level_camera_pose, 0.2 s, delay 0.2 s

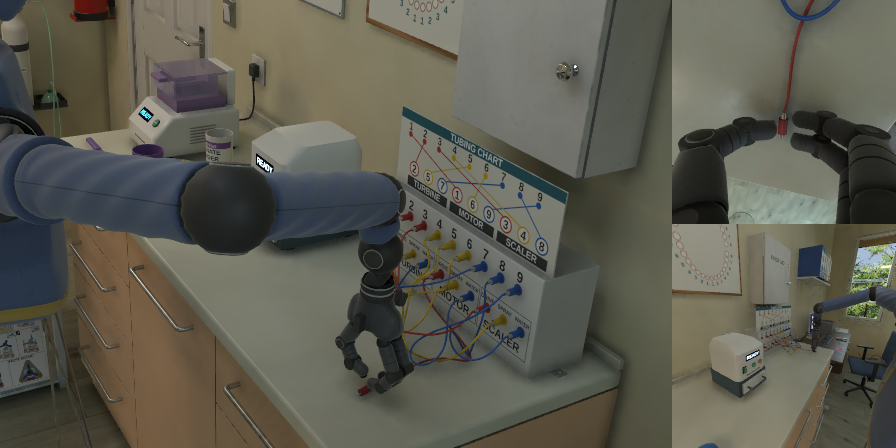R 113 983 1390, 0 100 0, 72 0 -70, 16, tips 0 -20 157, 15 19 159, -15 19 159. Base. Camera 1909, 2 44 90, 100 -5 0
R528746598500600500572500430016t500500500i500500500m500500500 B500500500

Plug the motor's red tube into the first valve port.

R530750599500600500572500431017t500499501i500501501m500500501
